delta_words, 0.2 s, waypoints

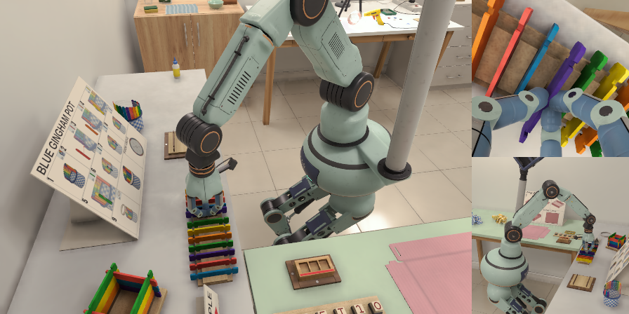R -74 628 504, 0 100 0, 17 0 -98, 0, tips 0 -10 146, 4 4 145, -5 4 145. Base. Camera 674, 0 66 75, 100 -1 0

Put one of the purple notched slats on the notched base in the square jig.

R left 2 up 33 away 1 tipnear 1 tipleft 2 open 33t500527482i471481470m530481471 B500500500
